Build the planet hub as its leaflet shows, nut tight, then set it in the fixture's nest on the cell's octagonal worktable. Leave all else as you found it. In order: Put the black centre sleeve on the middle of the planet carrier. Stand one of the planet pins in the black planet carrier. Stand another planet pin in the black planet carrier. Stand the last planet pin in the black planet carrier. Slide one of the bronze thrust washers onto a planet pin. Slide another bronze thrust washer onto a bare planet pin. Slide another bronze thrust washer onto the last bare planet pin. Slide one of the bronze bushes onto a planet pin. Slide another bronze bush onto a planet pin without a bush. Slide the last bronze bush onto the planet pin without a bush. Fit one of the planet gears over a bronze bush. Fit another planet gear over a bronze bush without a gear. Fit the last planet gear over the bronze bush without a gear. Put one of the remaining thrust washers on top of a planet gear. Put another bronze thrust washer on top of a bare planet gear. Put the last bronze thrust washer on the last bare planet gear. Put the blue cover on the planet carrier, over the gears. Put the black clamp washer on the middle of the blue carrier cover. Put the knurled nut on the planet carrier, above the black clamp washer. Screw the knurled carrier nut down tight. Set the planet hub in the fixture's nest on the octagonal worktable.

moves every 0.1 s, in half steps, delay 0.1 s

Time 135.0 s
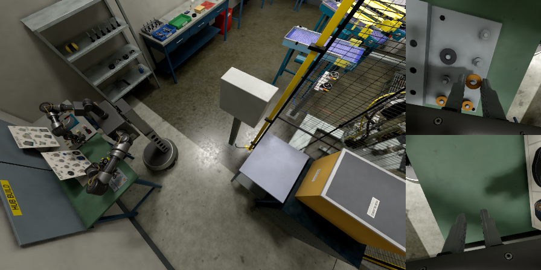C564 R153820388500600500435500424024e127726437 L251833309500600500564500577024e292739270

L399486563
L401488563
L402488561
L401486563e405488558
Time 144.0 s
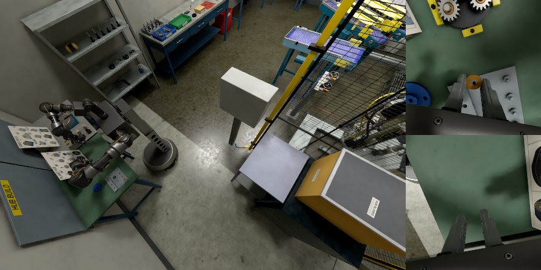C564 R152820388500600500435500424024e127726437 L218828317500600500594499534025e261731283

L418488564500500502500
L430490554
L451492539
L469496523
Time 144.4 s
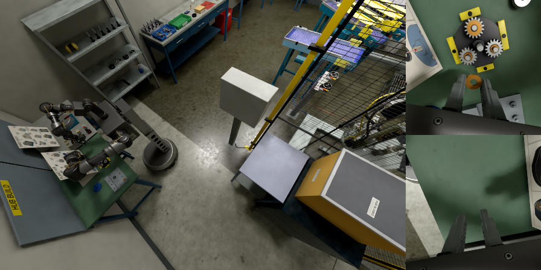C564 R152820388500600500435500424024e127726437 L202826330500600500594500534025e246732295

L485498509
L495498503
hold
hold
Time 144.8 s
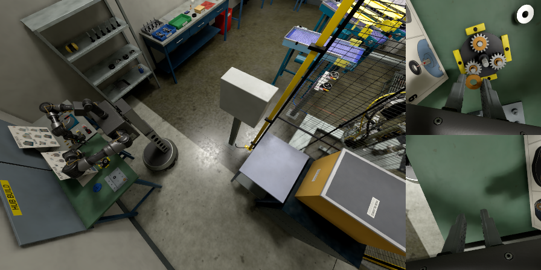C564 R152820388500600500435500424024e127726437 L197825333500600500594500534025e242732299

hold
L500518498
L500536498
L502550499e491530502
L500548500
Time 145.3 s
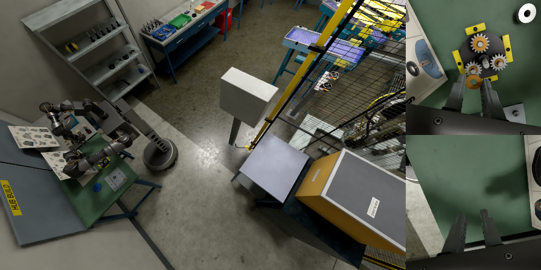C564 R152820388500600500435500424024e127726437 L197828332500600500594500534025e242734299

L500538500
L500526500
L500516500
L500512500
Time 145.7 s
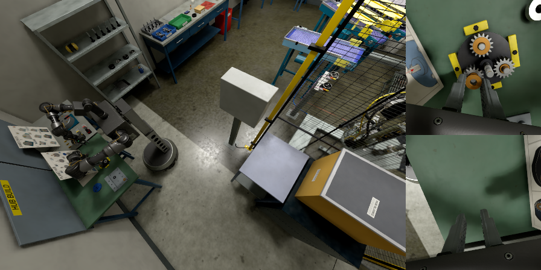C564 R152820388500600500435500424024e127726437 L197836332500600500594500534025e241739299

L502512500
L500514500
hold
L500504500
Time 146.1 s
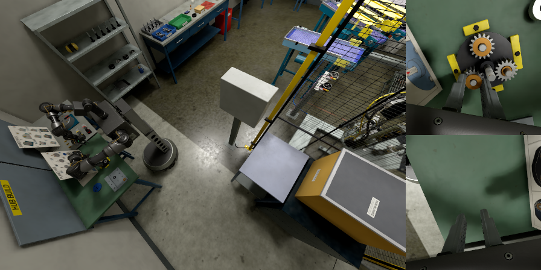C564 R152820388500600500435500424024e127726437 L197838332500600500594500534025e240741299

hold
hold
L502500500500500500510
hold
hold
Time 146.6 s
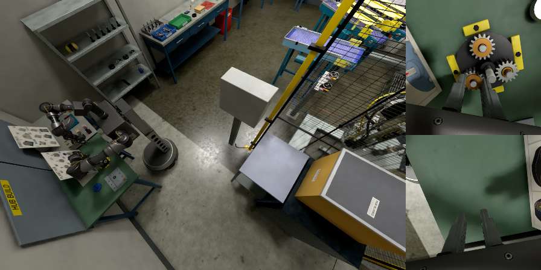C564 R152820388500600500435500424024e127726437 L197839332500600500594500534030e240741299

hold
L500488500
L500466500
L505444497
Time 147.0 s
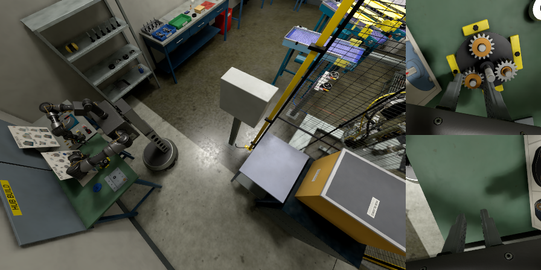C564 R152820388500600500435500424024e127726437 L198837332500600500594500534035e240741299

L514432493
L531442485500492500500
L550468474500478500500
L571492465500466498505e553488454
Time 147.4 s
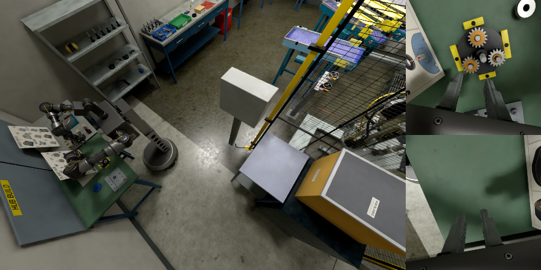C564 R152820388500600500435500424024e127726437 L201826331499600500593501537035e244733297

L586506454500460498500
L595510450500458500500
L600512449500458500500
L599512451500458500500
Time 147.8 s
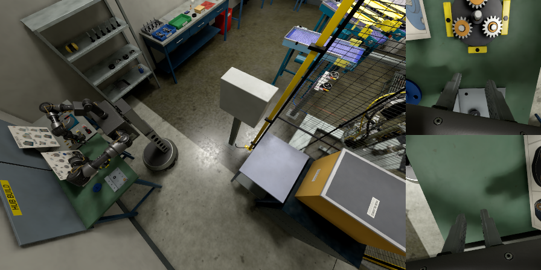C564 R152820388500600500435500424024e127726437 L218827322499600500580501561040e257732286

L597512451500460498500
L599512451500460498500
L599512451500460498500e602506456
L600512449500458500500e606506463
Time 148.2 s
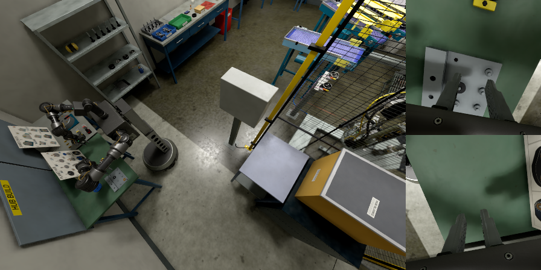C564 R152820388500600500435500424024e127726437 L237829312500600500560500580040e275735276

L598512449500458500500e611508469
L595512452500460500500e612510475
L592514454500460498500
L581516459500462498500
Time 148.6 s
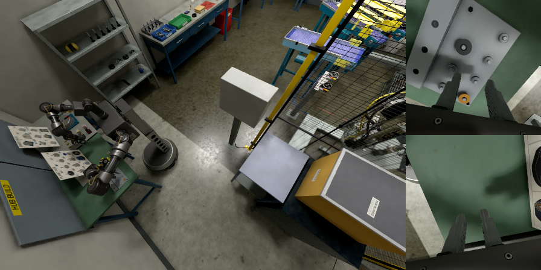C564 R152820388500600500435500424024e127726437 L256832303499600500536500593040e296737269

L569520466500468500500
L550522476500480500500
L533522486500490500500
L515518491
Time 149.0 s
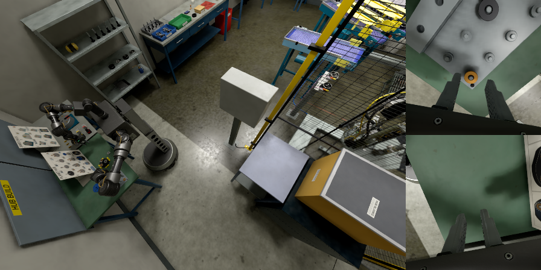C564 R152820388500600500435500424024e127726437 L268836297500600500518500598040e314741268

L505508497
hold
hold
L500514500
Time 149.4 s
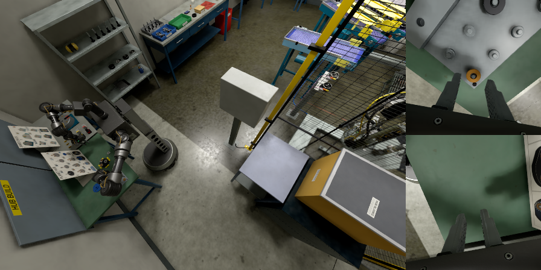C564 R152820388500600500435500424024e127726437 L269837296500600500517500599040e316743267

L500528500
L500532500
L500524500
L500514500
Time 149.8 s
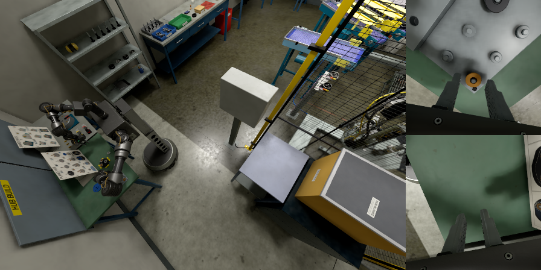C564 R152820388500600500435500424024e127726437 L269842296500600500517500599040e316745267

hold
hold
L502500500500500500473
hold
L500500500
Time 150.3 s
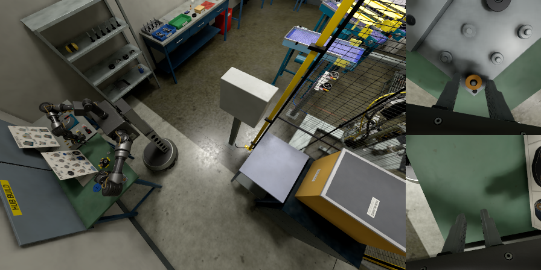C564 R152820388500600500435500424024e127726437 L269843296500600500517500599040e315747267

hold
hold
hold
L497478503
L490456508
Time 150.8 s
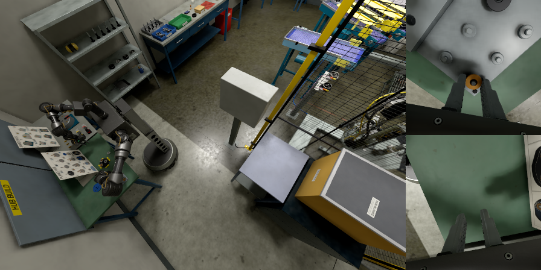C564 R152820388500600500435500424024e127726437 L269843296500600500517500599025e315747267

L464442526e451454504
L438448548e407452507
L416462563
L405476571
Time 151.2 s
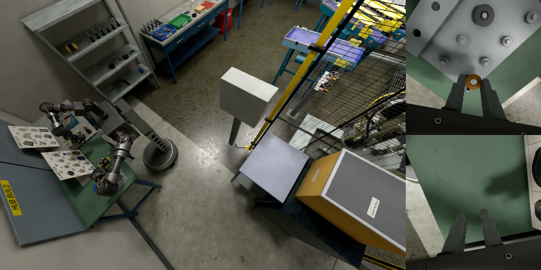C564 R153820388500600500435500424024e127726437 L264834300499600500517500599025e307740268

L404486570
L405486571
L405486571
L405486573e383484553
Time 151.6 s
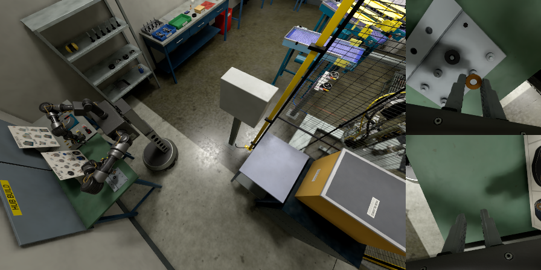C564 R152820388500600500435500424024e127726437 L245830314500600500517500599025e282736273

L405488573
L403486572
L405488571500500500500
L408488567
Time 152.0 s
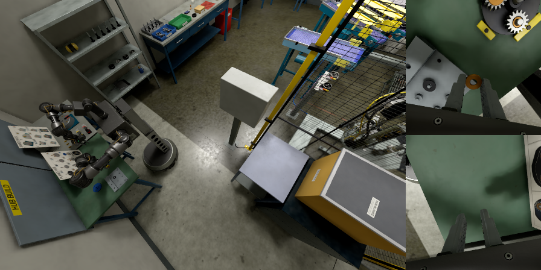C564 R152820388500600500435500424024e127726437 L226828328500600500517500599025e260734284

L418488562
L428490554e439490561
L451492539
L469496523
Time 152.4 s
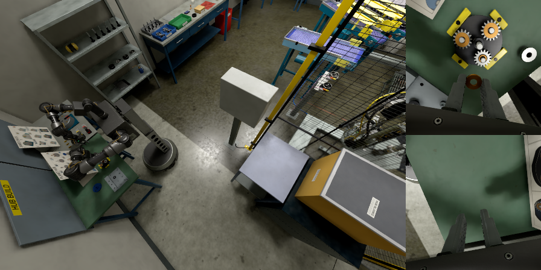C564 R152820388500600500435500424024e127726437 L210826340501600500517500599025e245733296

L487496511
hold
L500500500
hold
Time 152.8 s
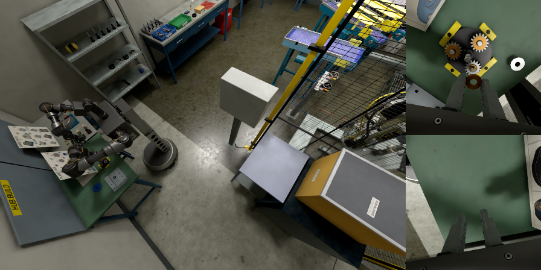C564 R152820388500600500435500424024e127726437 L206825343500600500517500599025e241732300

hold
L500518498
L500536498
L502548499
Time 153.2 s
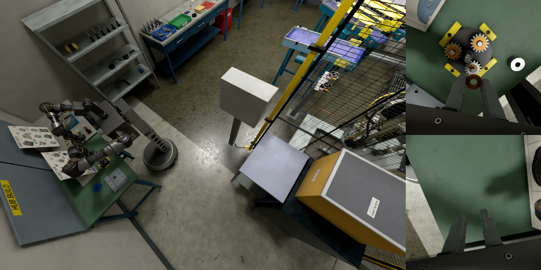C564 R152820388500600500435500424024e127726437 L206826343500600500517500599025e241733300

L500548500
L502538500
L500524500
L500514500
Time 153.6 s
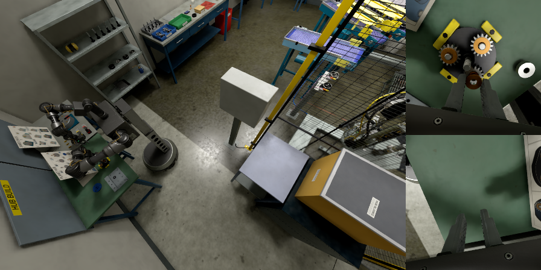C564 R152820388500600500435500424024e127726437 L206835343500600500517500599025e240740300

L500514500
L500514500
L502514499
L502508500
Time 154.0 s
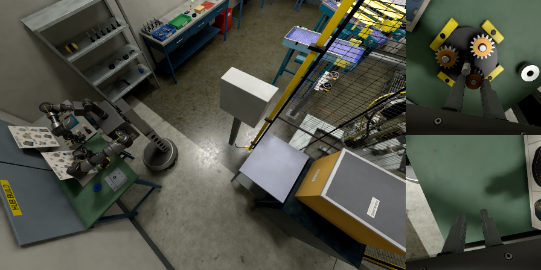C564 R152820388500600500435500424024e127726437 L206838343500600500517500599025e240742300

hold
hold
hold
L500502500500500500510
hold
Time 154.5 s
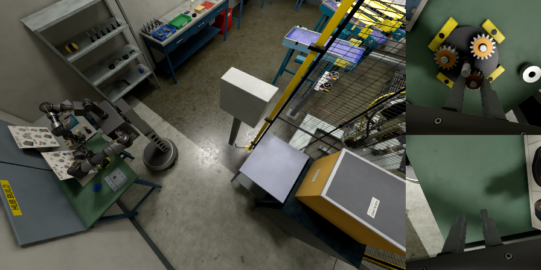C564 R152820388500600500435500424024e127726437 L206839343500600500517500599025e240743300

hold
hold
L500498500
L500480500
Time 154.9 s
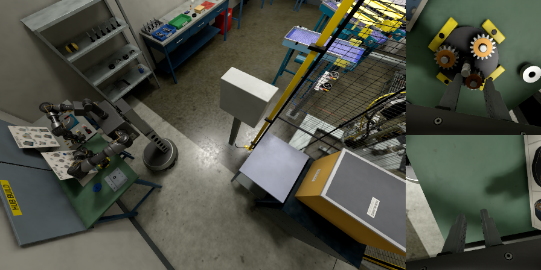C564 R152820388500600500435500424024e127726437 L206839343500600500517500599035e240743300

L501458496
L498436483500502500500
L497430464500504500511e527440482
L495454433500508500500
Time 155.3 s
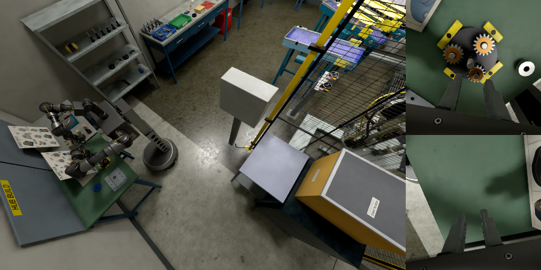C564 R152820388500600500435500424024e127726437 L206830341500600500518500598035e241738299

L491486405500512500500
L489510390500512500500
L488514385500512500500
L490516388500512500500
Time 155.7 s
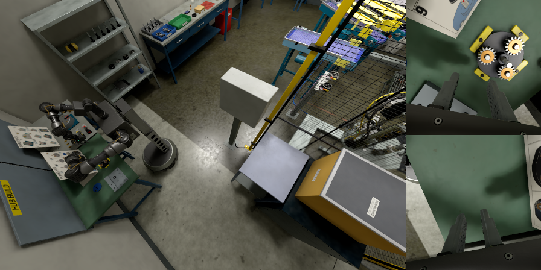C564 R152820388500600500435500424024e127726437 L204827323500600500525500597046e249733292

L491514390500514500500e529502476
L491516388498514500500
L490514388498512501500
L489516390500512502500
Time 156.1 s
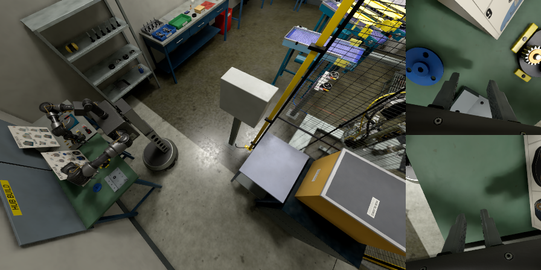C564 R152820388500600500435500424024e127726437 L202830301501600500533500594046e255734287

L490518394500512502500
L491522407500512500500
L492524426498510500500
L494524453
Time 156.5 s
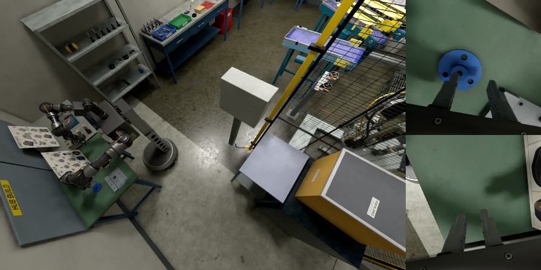C564 R152820388500600500435500424024e127726437 L200834282500600501541499591046e257738285

L498520475
L500512492
hold
L500500500
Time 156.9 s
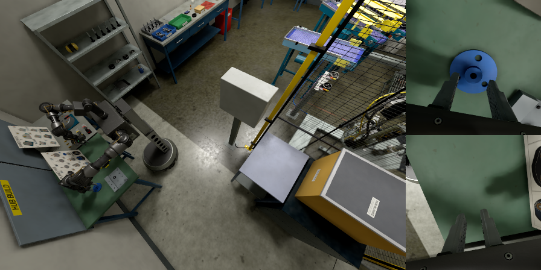C564 R152820388500600500435500424024e127726437 L200838277500600500542500591046e255741286

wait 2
L500516500
L500530500
L502534500
L500526500
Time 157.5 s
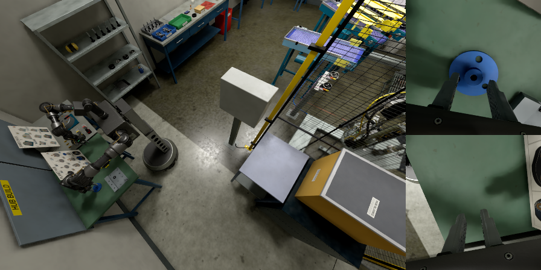C564 R152820388500600500435500424024e127726437 L200840277500600500542500591046e255743286

L500518500
hold
L500504500
Le498492501
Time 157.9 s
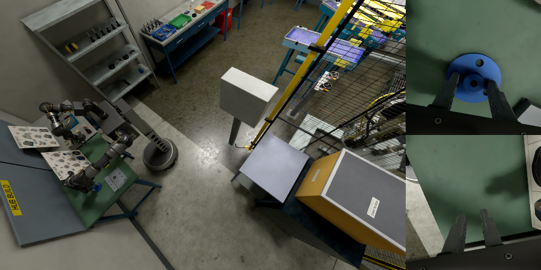C564 R152820388500600500435500424024e127726437 L200844277500600500542500591046e254746286

L500500500500500500473
hold
hold
hold
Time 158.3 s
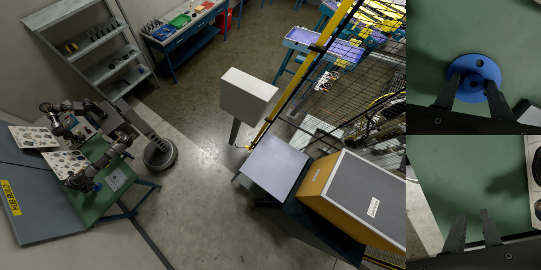C564 R152820388500600500435500424024e127726437 L200844277500600500542500591036e254745287

hold
hold
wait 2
L503478505
L507458514
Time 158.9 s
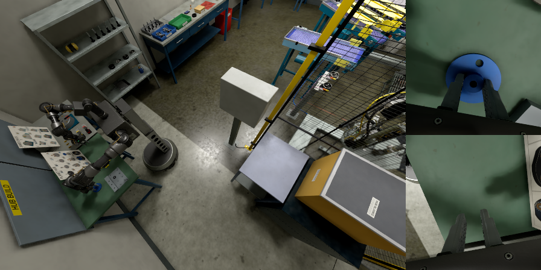C564 R152820388500600500435500424024e127726437 L200844277500600500542500591031e254745286

L518442542500504500500
L533444574500508500500
L539454597502510500500
L538466609502510500500
